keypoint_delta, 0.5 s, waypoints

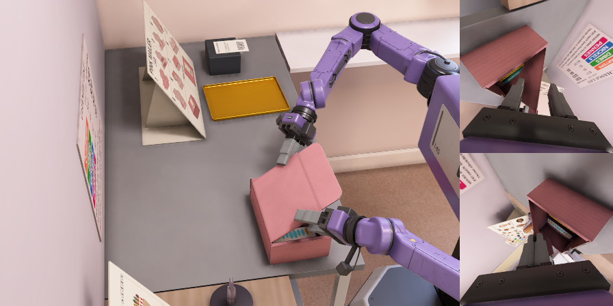R 138 1053 1107, -40 44 -80, 60 79 13, 5. L 179 1055 907, -69 44 58, -60 -79 -12, 50. Camera 1186, 0 68 74, 100 0 0

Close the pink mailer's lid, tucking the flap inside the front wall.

R500502500503503499498495498 L527469476501517493501505493
